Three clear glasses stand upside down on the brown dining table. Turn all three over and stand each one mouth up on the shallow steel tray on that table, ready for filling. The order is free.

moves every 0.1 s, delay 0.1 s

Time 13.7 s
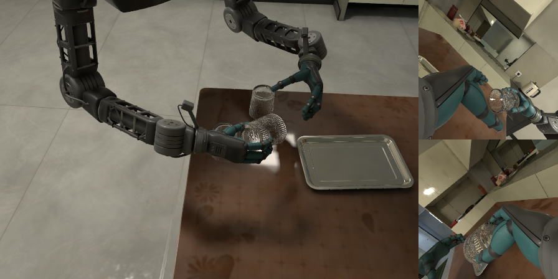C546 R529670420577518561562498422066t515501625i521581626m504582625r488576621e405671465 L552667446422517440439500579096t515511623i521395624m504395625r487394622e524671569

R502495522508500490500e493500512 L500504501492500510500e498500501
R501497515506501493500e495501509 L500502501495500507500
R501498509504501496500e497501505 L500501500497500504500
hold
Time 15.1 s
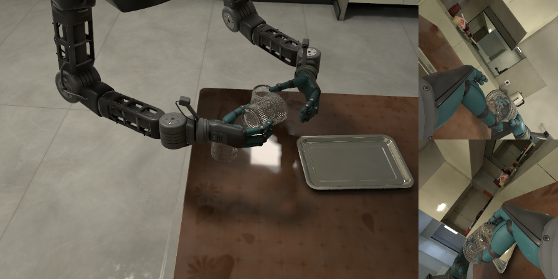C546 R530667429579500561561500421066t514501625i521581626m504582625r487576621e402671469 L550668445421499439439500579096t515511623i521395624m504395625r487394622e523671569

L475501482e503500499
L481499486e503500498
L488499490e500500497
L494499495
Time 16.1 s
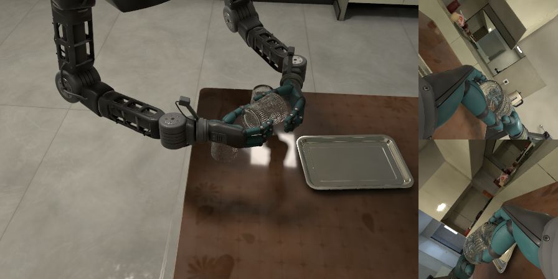C546 R529667429579500561561500421066t514501625i521581626m504582625r487576621e402671469 L540668437422498438438500578096t515511623i521395624m504395625r487394622e524671567

Lm500505500r500505500
Lt500494500i500505500m500505500r500505500
Lt500499500i500505500m500505500r500505500
Lt500501500i500505500m500505500r500505500
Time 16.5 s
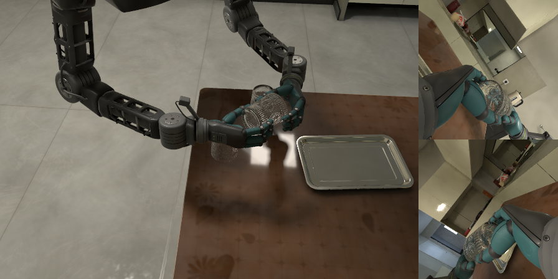C546 R529667429579500561561500421066t514501625i521581626m504582625r487577621e402671469 L540668437422498438438500578081t515500624i521406625m504402625r488402622e523671567

Li500505500m500505500r500505500
Li500506500m500505500r500505500
Rt503528500m501490499 Li500501500m500505500r500505500
Lm500505500r500505500
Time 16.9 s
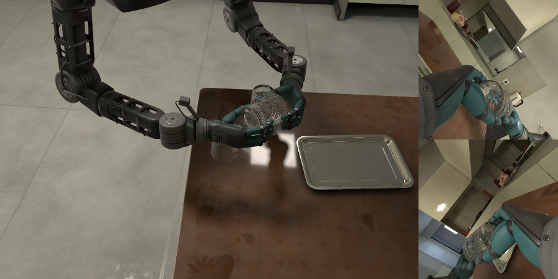C546 R529667429579500561561500421066t514500625i521581626m504582625r487576621e402671469 L540668437422498438438500578078t515503624i521411625m504408625r488408622e524671567

Lm500505500r500505500
Lm500505500r500505500
Lt500493501i500504500m500501500r500505500
Lt500481501i500510500m500504499
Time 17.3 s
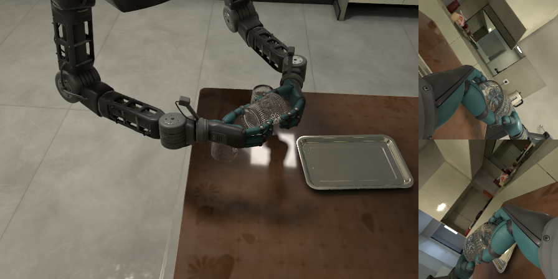C546 R529667429579500561561500421066t515500625i521581626m504582626r487576621e402671469 L540668437422498438438500578077t516503624i521410625m504412625r488413621e524671567

Lt501470500i500516500m500507499
Lt501469499i499518500m500510499
Lt501470498i499519499m500511499r500501500
Li499520499m500512499
hold
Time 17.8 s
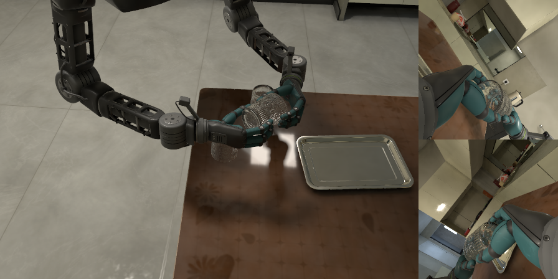C546 R529667429580500561561500420067t515500625i521581626m504582626r487576621e402671469 L540668437422498438438500578072t516498624i521411625m504411625r488417622e523671567

hold
Rt501514501i499492499m501495499r500499500
Rt500499500i500499500m500499500r500499500
Rt500498500i500502500m500502500r500502500
Rt500496500i500504500m500504500r500505500
Rt501492499i500517500m500517500r500513501
Rt501491498i500518499m500518499r501520499 Lt501471498r500504500
Rt500494498i500512499m500512499r500520499
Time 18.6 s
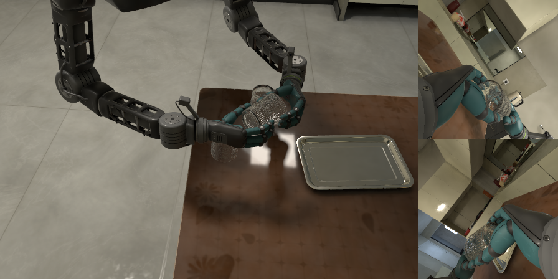C546 R529667429579500561561500421085t515493624i521593626m504593626r487586622e402671469 L540668437422498438438500578071t514498624i521411625m503411625r488417622e524671567

Rt500501500m500503499r500511499
R496500497499499501500t500504501 L505499504
R489500492498499502500 L513500510
R485500491495499505500 L520500514502500497500
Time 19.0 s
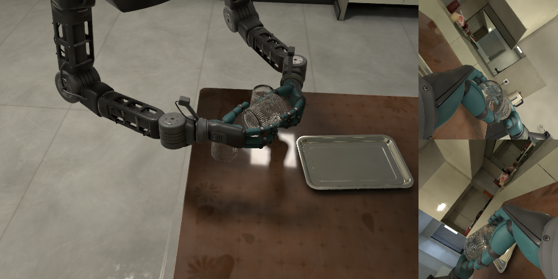C546 R528667428579501562562500421093t515492624i521600625m504600625r487601621e400670468 L542668439422498438438500578072t514498624i521411626m503411625r487418622e524671569

R485502495490498509500 L522499516506501490500
R488503500487497512500 L522499514508502485500t503470498
R490504505487497513500 L520500510509502484500
R491506508487498513500 L517502506510502484500
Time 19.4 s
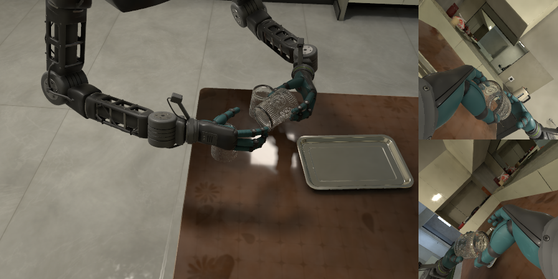C546 R523669427576518562564497423092t515493624i521600625m504600625r487601621e394668462 L550669445422513439439502579072t514498624i521411626m503411625r487418622e533668574

R492507510487498513500 L516504504510502484500
R494506511487497513500 L516506502510502484500
R496506511487497513500 L517506499510502484500
R496506511487497513500 L515507497509503484500
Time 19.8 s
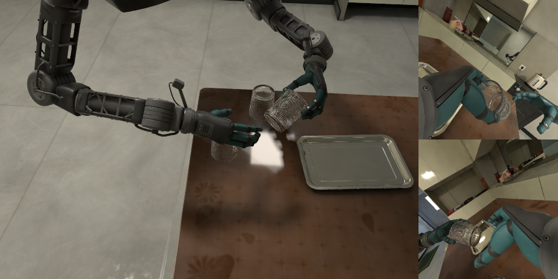C546 R518673431566547558568495427091t515493624i521600625m504600625r487601621e388664457 L558672447427544447442504582071t515498624i521411626m503411625r487418622e547661576

R495506511487497513500 L515508496509502484500
R495507512487497513500 L514509495510502484500
R495507512487497513500 L513508495510502483500
R496507512487497513500 L513508495510502483500
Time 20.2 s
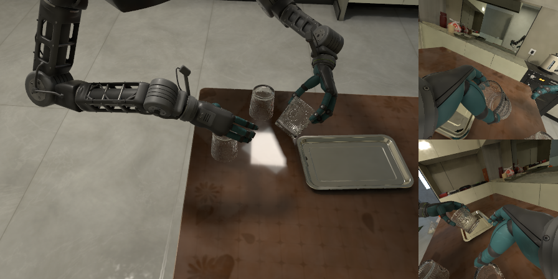C546 R516676435555567550572494431091t515493624i521600625m504600625r487601621e388664456 L564676446437564456446504584071t515498624i521411626m503411625r487418622e554658573

R496508511487497513500 L513509495510502484500
R496508511487497513500 L513509495509502484500
R496508511487497513500 L513509494509502483500
R496509511487497513500 L513509495510502483500
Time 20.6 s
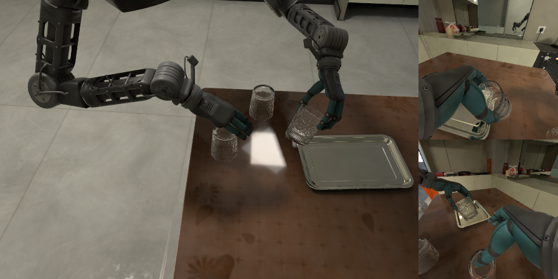C546 R513680439538585537576494435091t515493624i521600625m504600625r487601621e390665455 L570681444454583469450504586071t515498624i521411626m503411625r487418622e559655568

R497511510487497513500 L513509495510502484500
R497511509487497513500 L513510494510502484500
R497512508487497513500 L513510494510502483500
R498512506487497512500 L511509495509502484500
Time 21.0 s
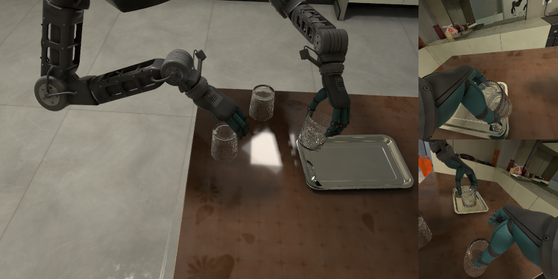C546 R510686444517597518580497440091t515493624i521600625m504600625r487601621e396666454 L578687443479597487453502588071t516498624i521411626m503412625r487418622e563652559

R498512505489498511500 L510508496508502486500
R498510505491498509500 L508507497506502489500
R499507503494499507500 L506505497504501492500
R499504501496499504500 L503503498503500495500
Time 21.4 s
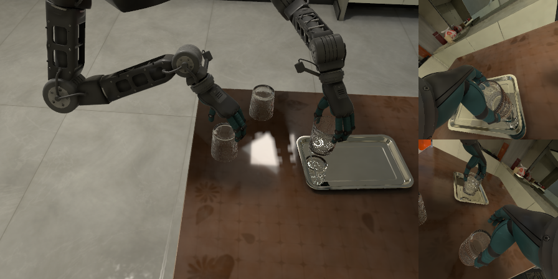C546 R509690445504600503582499443091t515494624i521600625m504600625r487601621e399667454 L582690442496600497456501590071t516498624i521411626m503412625r487418622e564651555

hold
R500500500
hold
hold
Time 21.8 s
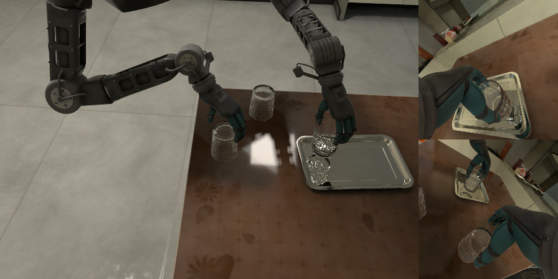C546 R509691445500600500583500444091t515493624i521600625m504600625r487601621e400667454 L583691441500600500456500590071t516498624i521411626m503412625r487418622e564651553

R500501500 L501499499
R500504500 L502501499
R500506500 L503502498
R500506499 L503503498
R500505499 L503503499
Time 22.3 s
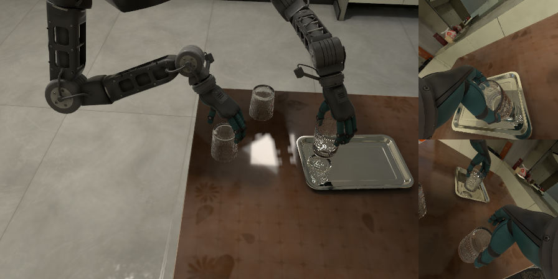C546 R509693445500600500583500444091t515493624i521600625m504600625r487601621e400667454 L584692441500600500456500590071t516498624i521411626m503412625r487418622e564651553

R500505499 L502503500
R501506500 L502504500
R501506500 L501504499
R500505500 L500504499t500471498i498520498m502512498r500502500
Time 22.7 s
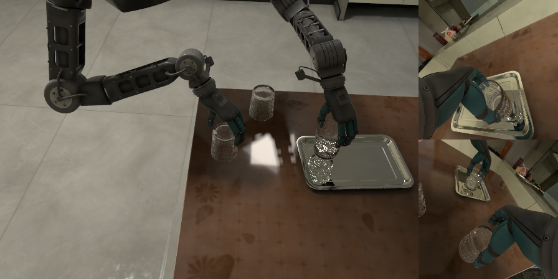C546 R509695445500600500583500444091t515493624i521600625m504600625r487601621e399667454 L585694441500600500456500590071t516498624i521411626m503412625r487418622e563651553

R500505500 L500504500
R500505500 L500504500
R500505500 L500504500
R500506500 L500504500
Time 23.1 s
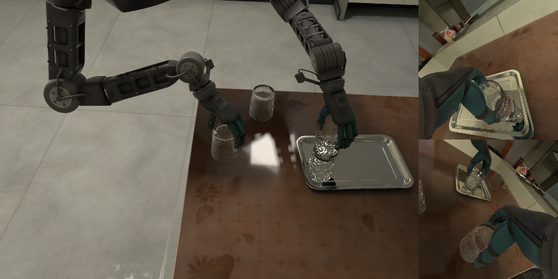C546 R509697445500600500583500444091t515493624i521600625m504600625r487601621e399667455 L585696440500600500456500590072t516498624i520412625m504412625r487418622e563651553

R500506500 L500504500
R500505500 L500503500
R500505500 L500503499
R500506500 L500504499
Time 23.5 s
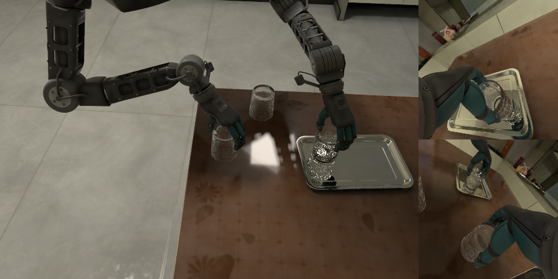C546 R509700445500600500583500444091t515493624i521600625m504600625r487601621e398667455 L585698441500600500456500590072t516498624i520412625m504412625r487418622e562652553

R500506500 L500504500
R500505500 L500505501
R500498500 L500500500
Lt500469498i499518499m501510499r501500500
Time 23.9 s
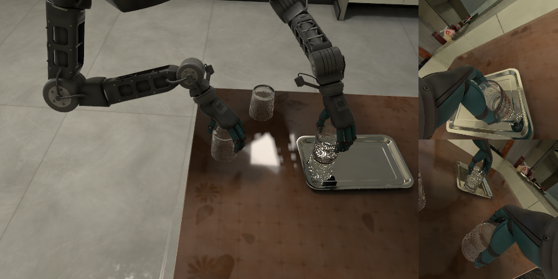C546 R509702445500600500583500444091t515493624i521600625m504600625r487601621e398667456 L585698440500600500456500590072t515499624i520412625m504412625r487419622e562652552

hold
L500500501
R500500500 Lt501470498i499519499r500503499
hold
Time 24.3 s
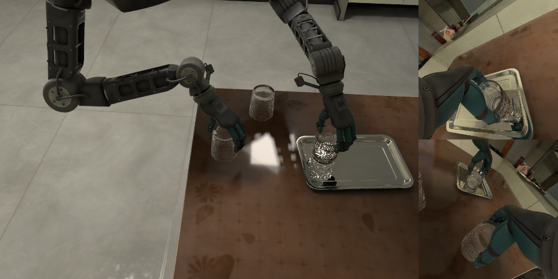C546 R509701445500600500583500444091t515494624i521600625m504600625r487601621e398667455 L585698440500600500456500590072t515498624i521412625m504412625r488418622e562652552

R500501500
R500503500
R501505500
R501505500501501500500
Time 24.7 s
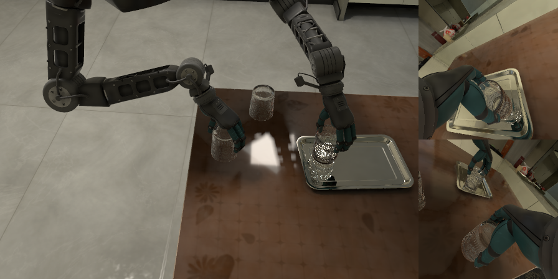C546 R509702445500600500583500444091t515494624i521600625m504600625r487601621e398667456 L585698440500600500456500590072t515498624i521412625m504412625r488418621e562652552

R500504500
hold
R500501499
hold
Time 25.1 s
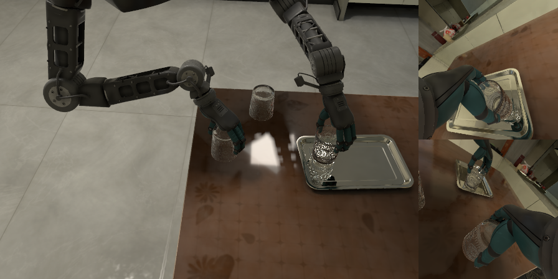C546 R509703445500600501582500443091t515493624i521600625m504600625r487601621e398667456 L585698440500600500456500590072t515498624i521412625m504412625r488418621e562652552

hold
Rt500505500i500494500m500494500r500494501 Lt500482500i500512500m500507499r500501500
Lt500497500i500502500m500501500r500501500
Rt500505500i500494500m500494500r500494500 Lt500502500i500498500m500498500r500498500
Rt500504500i500494500m500494500r500496500 Lt500503500i499496500m500496500r500496500
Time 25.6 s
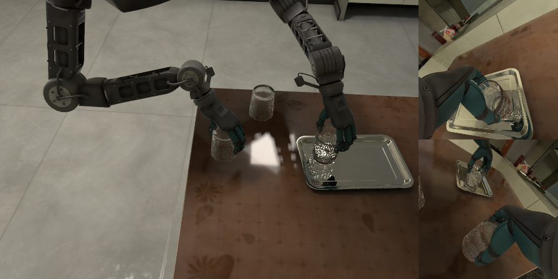C546 R509704445500600501582500443083t515497625i521595625m504596625r487596622e398667456 L585698440500600500456500590073t515499624i521411625m504411625r487418621e562652552

Rt500505500i500494500m500494500r500496500 Lt500507500i500491500m500491500r500489500
Rt499500500i500494500m500494500r500495500 Lt500514498i500484499m500484500r500480500
Rt500499500i500494500m500495500r500495500 Lt500510499i500488499m500487500r500484500
Ri500494500m500495500r500495500 Lt500504499i500494499r500490500
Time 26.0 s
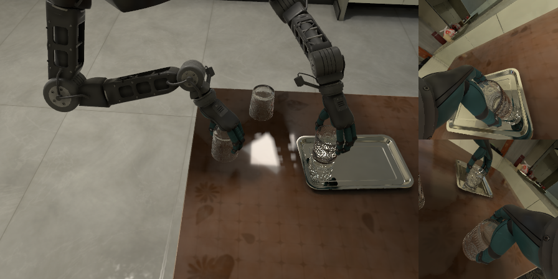C546 R509704445500600501582500443072t515500624i521588625m504588625r487590622e398667456 L585698440500600500456500590096t515511623i521397625m504398626r487402622e562652552

Rt500499500i500499500m500495500r500495500 Lr500495500
Rm500495500r500495500 Lt500498501
Rm500495500r500495500
Rt500509501i500494500m500499500r500495500
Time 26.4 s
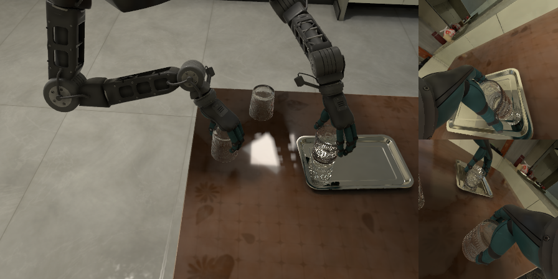C546 R509703445500600501582500443071t515499624i521586625m504584625r487584622e398667456 L585698440500600500456500590096t515512623i521395624m504394625r487395622e562652552

Rt501521501i500488500m500496500
Rt501531499i500483499m501493499
R500497500t501531498m501492498 L500496500
R500490500501500499500i499482498m501490498r500499500 L500485500
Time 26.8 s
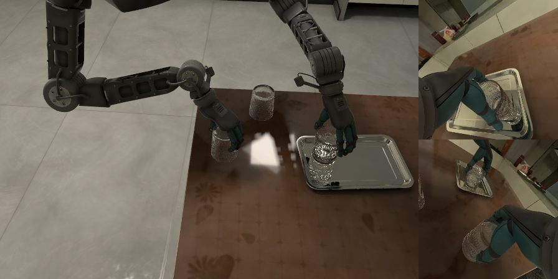C546 R509703445500600501582500443067t515502625i521584625m504583625r488580622e398667456 L585698440500600500456500590096t515511623i521395624m504394625r487394622e562652552

R500483499504501496500t502528498 L501475500499500502500
R499481498508502492500m500489498r500499500 L501471501496500508500m500501500
R499481498511502489500 L501472502493499513500
R499481498512503487500 L500477503491498515500
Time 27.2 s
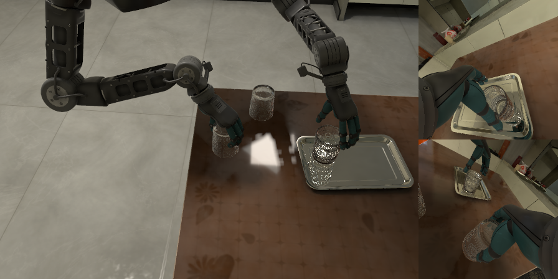C546 R509698445506600507581499442066t515503625i521585626m504584625r488579622e396667456 L585689440495600497456501590096t515511623i521395624m504394625r487394622e564650553

R501482497513503487500 L498481504490498516500
R503483496513503487500 L496484505491498517500
R505484495513503487500 L494486506491499517500
R506485495513503486500 L491487507490499517500
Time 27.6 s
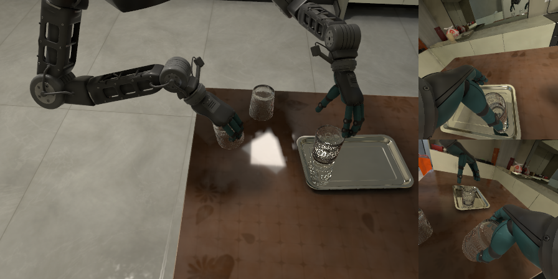C546 R511689444528592527577495437066t515503625i521585626m504583625r488579622e389665456 L582679442470593481453503588096t515511623i521395624m504395625r487394622e564651560

R507486495513503486500 L489490508490498517500
R508486495513503487500 L488492508491498517500
R509487495513503487500 L487493508491498517500
R510488494513503486500 L487494509491498516500
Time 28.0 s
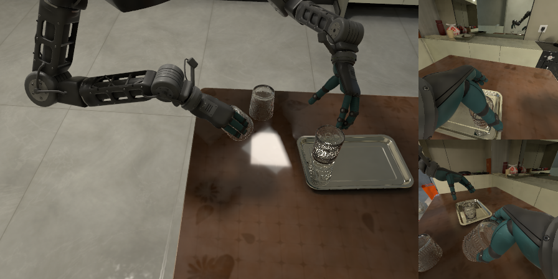C546 R514683443544580541574494433066t515503625i521585625m504583625r488579622e387664457 L577675444451581469450504587096t515511623i521395624m504395625r487394622e561653565

R510488495513503486500 L486495509490498516500
R510489495513503487500 L486495509490499517500
R510489494513504487500 L486496509491499517500
R511489494513504487500 L486495508491498517500
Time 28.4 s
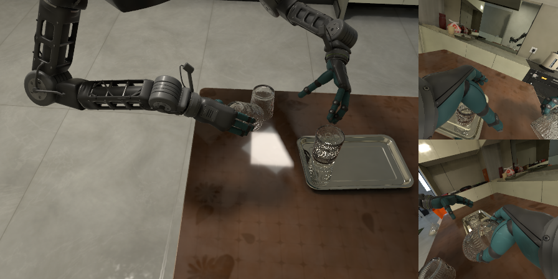C546 R520677441562557554569494428066t515503625i521585625m504583625r488579622e387664458 L570671448433559455447504585096t515511623i521395624m504395625r487394622e553658573

R511489496513503487500 L485495508490498517500
R511489496513503486500 L485496508490499517500
R511490495513503486500 L485496508491499516500
R511490495513503487500 L486495508491498516500
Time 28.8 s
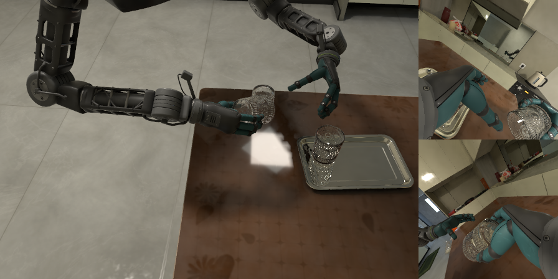C546 R524672440572535559564495424066t514503625i521585625m504583625r488579622e388665457 L564669451423536447444503583096t515511623i521395624m504395625r487394622e546662576

R511490496513503487500t504528498 L486495507491498516500
R510491497511503488500 L487497507491499515500
R508493497509502491500 L489497506493499512500
R506494498507502493500e509505509 L492498504495499509500
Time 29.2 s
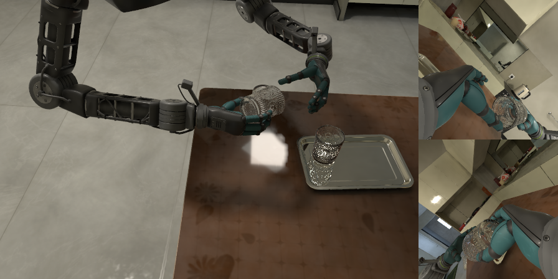C546 R529667438579510560560498420066t515503625i521585625m504583625r488579622e391665455 L557666454419511442442501581096t515511623i521395624m504395625r487394622e534667578

R504496499505501495500e506504509 L495498502497500506500
hold
hold
hold
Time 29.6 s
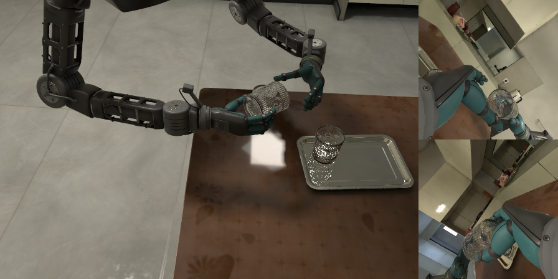C546 R531665437581500559559500419066t516503625i521585625m504583625r488579622e394667459 L555665455419500441441500581096t515511623i521395624m504395625r487394622e529668578

L490499493499499500500
L480498486499499501500
L473498482
Rt501528498 L473498481499500501500
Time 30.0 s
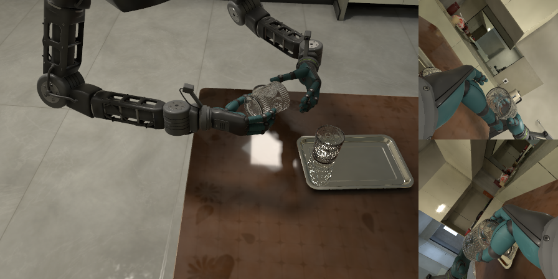C546 R531665437581500559559500419066t516503625i521585625m504583625r488579622e394667459 L551664452420499441441500580096t515511623i521395624m504395625r487394622e527669576

L479498485
L486499490
L493499495
hold
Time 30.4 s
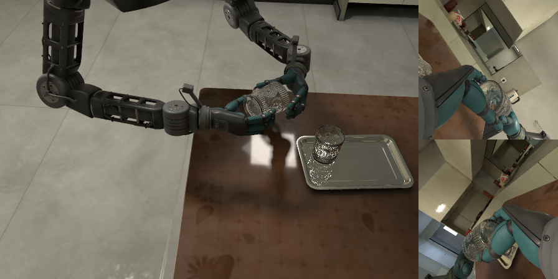C546 R531665437581500559559500419066t514503625i521585625m504583625r488579622e394667459 L541664445420498441441500580096t515511623i521395624m504395625r487394622e524670573

hold
hold
Lt500494501i500509501m500505500r500505500
hold
Lt500493501
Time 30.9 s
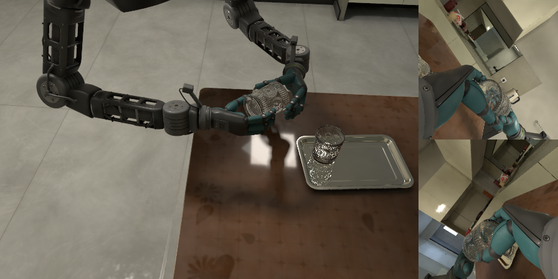C546 R531665437581500559559500419066t514503625i521584625m504583625r488579622e394667459 L541664445420498441441500580095t515508624i521400625m504398625r487397622e524670573

Lt500495500i500505500m500505500r500504500
Lt500496500i500505500r500505500
Rt504528498 Lt500496500i500505500m500505500
Lt500496500i500501500m500505500r500505500
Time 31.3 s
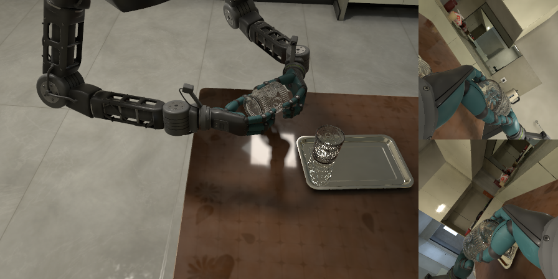C546 R531665437581500559559500419066t514503625i521584625m504583625r488579622e394667459 L541664445420498441441500580082t515502625i521406625m504403625r487402622e524670573

Lt500496500m500505500r500505500
Lt500496500m500505500r500505500
Lt500496500m500505500r500505500
Lt500495501i500505501m500501500r500505500
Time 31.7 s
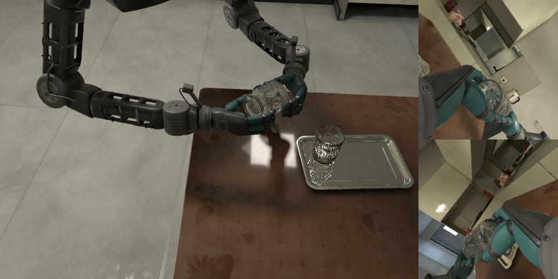C546 R531665437581500559559500419066t515502625i521584625m504583625r488579622e394667459 L541664445420498441441500580076t515498625i521407625m504407625r488408622e524670573

Lt500484500i500511501m500504500
Lt501473498i500517500m500508499
Lt501471497i500518500m500509499
Lt501471497i499519500m500510499r500501500
hold
Lr500501500
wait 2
Rt501514500i500491499m500495499
Rt500499500i500499500m500499500
Rt500498500i500502500m500502500r500502500
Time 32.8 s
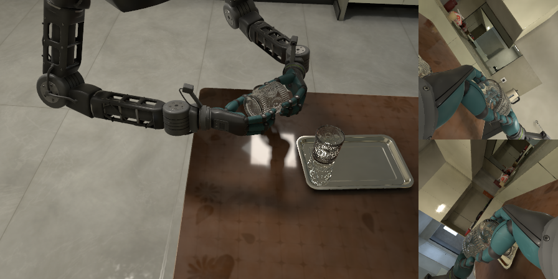C546 R531665437581500559559500419068t515501625i521585625m503584625r488579622e394667459 L541664445420498441441500580072t515495625i521408625m504408625r488413622e524670573

Rt500496500i500504500m500504500r500505500
Rt501491500i500514500m500516500r500517500
Rt501490499i500514500m501518500r500518500
Rt500496500i500509500m501512500r500515500 Lt504472497r500504500
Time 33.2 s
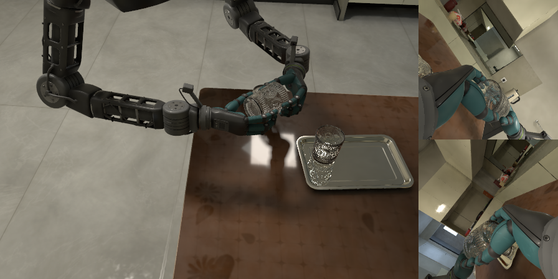C546 R531665437581500559559500419085t515494625i521595626m503594626r487590622e394667459 L541664445420498441441500580072t513495625i521408625m503408625r487413622e524670573

Rt500502500m501503500
R495500496m500498500 L505500503501500500500
R487500490 L513500508501500498500
R479501486496499502500 L521499511503501494500
